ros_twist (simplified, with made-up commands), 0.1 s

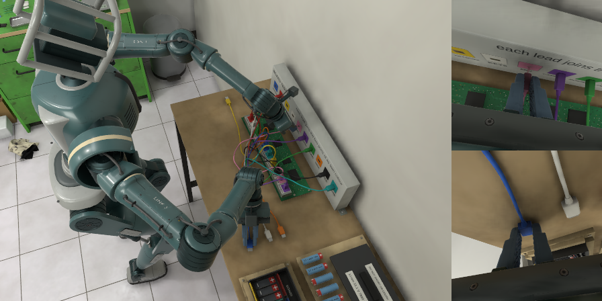R 366 -425 19, -17 -54 -82, 95 -31 0, 18. L 634 -121 97, 58 -1 -81, -1 -100 0, 10. Base. Camera 158 -799 1112, 19 53 -82, 94 -33 0

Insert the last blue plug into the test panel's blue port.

right_twist: {linear: {x: 0.000, y: 0.000, z: 0.000}, angular: {x: 0.00, y: 0.00, z: 0.00}}
right_gripper: {position: 0.000}
left_twist: {linear: {x: 0.038, y: -0.005, z: -0.006}, angular: {x: 0.00, y: 0.00, z: 0.00}}
left_gripper: {position: 0.000}
cmd_vel: {linear: {x: 0.000, y: 0.000}, angular: {z: 0.00}}
